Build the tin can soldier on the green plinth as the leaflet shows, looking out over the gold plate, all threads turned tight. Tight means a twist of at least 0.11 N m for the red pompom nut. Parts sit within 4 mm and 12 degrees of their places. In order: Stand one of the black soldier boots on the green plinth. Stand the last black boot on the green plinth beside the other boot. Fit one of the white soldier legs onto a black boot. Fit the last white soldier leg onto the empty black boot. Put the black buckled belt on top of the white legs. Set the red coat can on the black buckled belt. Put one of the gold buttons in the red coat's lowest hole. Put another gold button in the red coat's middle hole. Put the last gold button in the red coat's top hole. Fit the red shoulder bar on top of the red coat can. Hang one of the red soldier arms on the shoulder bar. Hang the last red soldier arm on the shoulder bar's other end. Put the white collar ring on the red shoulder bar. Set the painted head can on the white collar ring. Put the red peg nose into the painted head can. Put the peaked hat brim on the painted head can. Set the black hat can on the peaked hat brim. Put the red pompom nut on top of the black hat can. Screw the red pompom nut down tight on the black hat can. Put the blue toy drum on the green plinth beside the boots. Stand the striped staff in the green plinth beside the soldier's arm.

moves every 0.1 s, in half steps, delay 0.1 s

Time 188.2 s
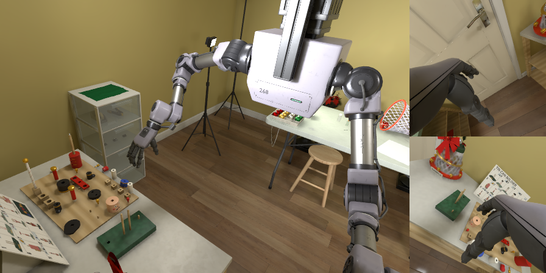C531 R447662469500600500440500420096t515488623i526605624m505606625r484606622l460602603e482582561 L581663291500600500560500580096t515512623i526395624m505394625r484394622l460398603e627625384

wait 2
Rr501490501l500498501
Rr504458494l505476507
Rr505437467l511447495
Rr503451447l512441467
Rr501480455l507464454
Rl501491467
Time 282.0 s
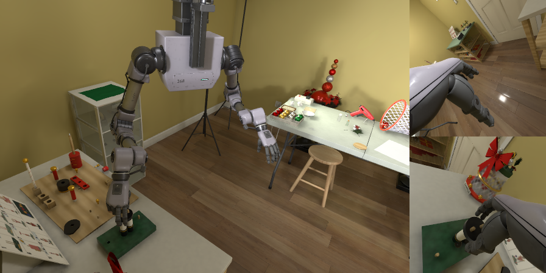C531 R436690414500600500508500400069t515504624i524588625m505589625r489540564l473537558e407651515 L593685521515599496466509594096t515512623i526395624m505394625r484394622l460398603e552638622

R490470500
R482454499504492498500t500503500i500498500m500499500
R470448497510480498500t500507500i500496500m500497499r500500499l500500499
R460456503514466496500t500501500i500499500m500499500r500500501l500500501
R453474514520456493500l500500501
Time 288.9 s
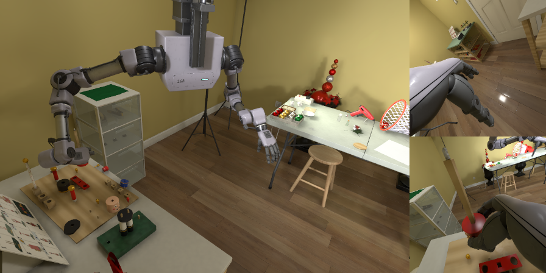C531 R361682494466564569589500545048t514515624i523578625m505578625r488543556l472540550e357596503 L593685521515599496466509594096t515512623i526395624m505394625r484394622l460398603e552638622

R581464405500550498500
R579468403500550498500t506541486
R583472403500550500500
R583474403500550500500
R583476403500550498500
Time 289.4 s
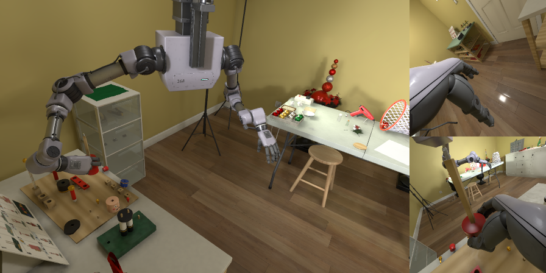C531 R385673468499564577600501500048t515515624i523578625m505578625r488543556l472540550e362602497 L594685521515599496466509594096t515512623i526395624m505394625r484394622l460398603e552638622

R585476401500550498500
R583482405498550500500
R587484401498552500500
R587488403500552500500
R587492403500554498500
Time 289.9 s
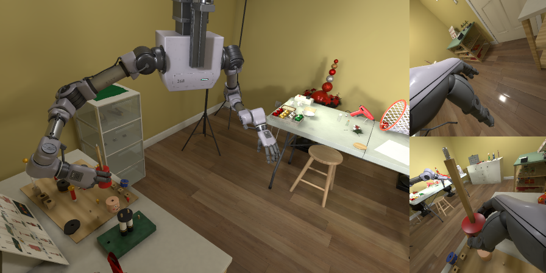C531 R411667439536564567588501452048t515515624i523578625m505578625r488543556l472540550e368609491 L593685521515599496466509594096t515512623i526395624m505394625r484394622l460398603e552638622

R585496405498552498500
R579502411498550500500
R569508422498544500500
R554514442498534500500
R531518467498520500500
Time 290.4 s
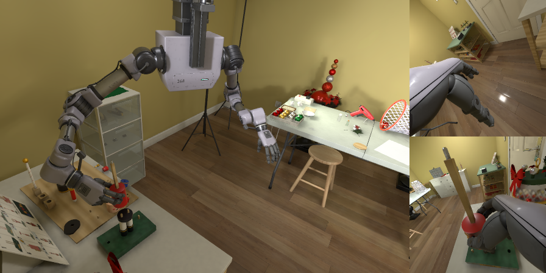C531 R431667418560564548562501422048t515515624i523578625m505578625r488543556l472540550e373617490 L594685521515599496466509594096t515512623i526395624m505394625r484394622l460398603e552638622

R512520488
R500514498
hold
hold
hold
